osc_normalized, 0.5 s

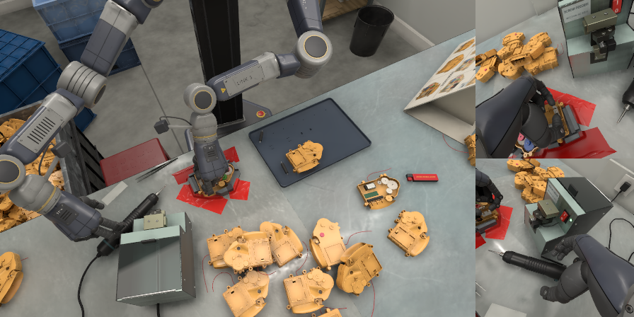R 562 -436 82, -23 20 -95, 85 51 -10, 60, tips 15 10 124, 23 84 125, 6 85 125, -10 40 66, -21 39 60. L 520 -204 33, 1 -28 -96, -98 -19 4, 10, tips 17 -29 107, 18 -63 108, 7 -45 63, -10 -43 56, -22 -42 51. Base. Camera 883 -178 738, -50 11 -86, 28 96 -4

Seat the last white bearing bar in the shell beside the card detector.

[0.000, 0.000, 0.000, 0.000, 0.000, 0.000, -0.26, 0.000, 0.000, 0.000, 0.000, 0.000, 0.000, 0.000, 0.000, 0.000, 0.000, 0.000, 0.000, 0.000, 0.000, 0.000, 0.007, -0.013, -0.025, -0.024, -0.020, -0.009, 1.00, 0.000, 0.000, 0.000, 0.000, 0.000, 0.000, 0.000, 0.000, 0.000, 0.000, 0.000, 0.000, 0.000, 0.000, 0.000, 0.000, 0.000, 0.000]
